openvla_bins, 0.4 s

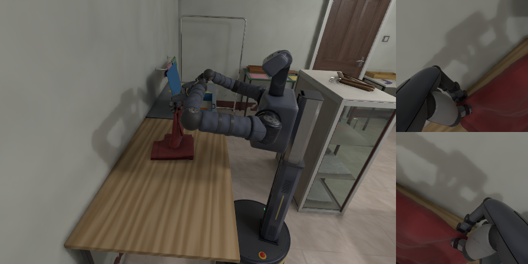R -89 -221 1409, -29 85 43, -95 -31 -3, 3, tips 18 32 124, 21 50 126, 7 50 125, -13 47 122, -28 49 109. L -128 -131 1253, -25 77 58, 92 38 -10, 2, tips 16 -34 125, 21 -52 126, 6 -51 126, -13 -48 122, -27 -49 109. Base. Camera 1607, 4 -87 -50

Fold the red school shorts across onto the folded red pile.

94 130 123 130 118 129 0 128 128 128 128 128 128 128 128 128 128 128 128 128 128 128 101 131 123 128 118 128 0 128 128 128 128 128 128 128 128 128 128 128 128 128 128 128 128 128 128
